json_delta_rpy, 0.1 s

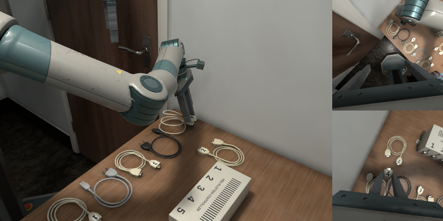R 663 -82 111, 22 -17 -96, -61 -79 0, 30. L 426 77 402, 0 0 -100, 0 -100 0, 128. Camera 342 -934 763, 22 79 -57, 96 -26 0

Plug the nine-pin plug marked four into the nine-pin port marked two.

{"right": {"position": {"x": -1.0, "y": -2.3, "z": 5.5}, "rotation": {"roll": 0.1, "pitch": -0.1, "yaw": -0.7}, "grip": 0.14}}
